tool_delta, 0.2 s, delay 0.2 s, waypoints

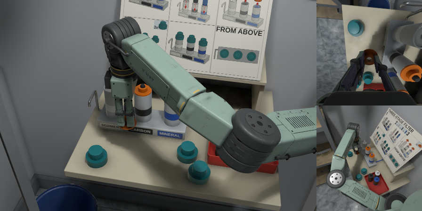R -74 662 734, 1 100 0, 11 0 99, 25. Base. Camera 791, 1 65 76, 100 -1 0

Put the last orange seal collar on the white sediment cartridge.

R539570438500501501497 B500500500
